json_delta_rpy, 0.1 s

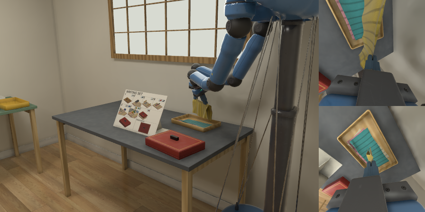R 550 -294 208, 0 0 -100, -61 -80 0, 2. L 425 -193 208, -27 -34 -90, -54 -72 44, 2. Base. Camera -348 1510 654, 55 -80 -25, -83 -56 -2

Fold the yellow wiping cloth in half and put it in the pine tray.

{"right": {"position": {"x": 6.8, "y": -10.8, "z": 0.0}, "rotation": {"roll": -0.1, "pitch": 0.1, "yaw": 3.0}, "grip": 0.00}, "left": {"position": {"x": 2.6, "y": -17.3, "z": 0.4}, "rotation": {"roll": -1.6, "pitch": 1.0, "yaw": 2.9}, "grip": 0.01}}
